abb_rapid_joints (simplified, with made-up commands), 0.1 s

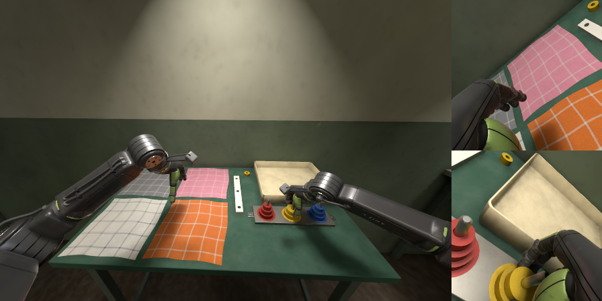R joints 77 53 -77 103 -126 70 -128, 557 -243 842, 0 0 -100, 100 1 0, 36, tips 16 19 125, 24 70 125, 6 70 125, -10 43 56, -22 42 51. L joints 73 41 -51 106 53 -98 49, 534 189 952, 0 0 -100, -100 0 0, 96, tips 15 12 123, 21 -106 124, 4 -106 125, -13 -107 122, -28 -104 102. Torso joints 307. Base. Camera 114 3 1307, 90 4 -44, 4 -100 0
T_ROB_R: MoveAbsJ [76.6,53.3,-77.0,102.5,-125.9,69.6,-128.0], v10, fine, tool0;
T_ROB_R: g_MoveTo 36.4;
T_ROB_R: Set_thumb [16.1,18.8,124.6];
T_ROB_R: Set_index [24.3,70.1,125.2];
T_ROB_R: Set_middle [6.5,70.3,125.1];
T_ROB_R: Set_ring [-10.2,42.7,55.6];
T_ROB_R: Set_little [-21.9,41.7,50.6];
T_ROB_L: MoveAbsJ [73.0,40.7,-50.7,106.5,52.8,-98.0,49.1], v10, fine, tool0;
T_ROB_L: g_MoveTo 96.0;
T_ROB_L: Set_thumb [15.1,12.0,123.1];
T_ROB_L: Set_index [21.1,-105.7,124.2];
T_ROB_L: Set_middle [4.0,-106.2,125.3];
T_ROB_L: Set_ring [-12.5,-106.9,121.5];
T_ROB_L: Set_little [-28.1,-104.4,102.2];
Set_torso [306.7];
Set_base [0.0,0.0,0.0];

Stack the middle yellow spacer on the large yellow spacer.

T_ROB_R: g_MoveTo 23.2;
T_ROB_R: Set_thumb [16.1,17.8,124.6];
T_ROB_R: Set_index [24.3,71.1,125.2];
T_ROB_R: Set_middle [6.5,71.4,125.1];
T_ROB_R: Set_ring [-10.3,42.9,55.3];
T_ROB_R: Set_little [-21.5,41.7,50.6];
Set_base [-0.1,0.1,0.0];
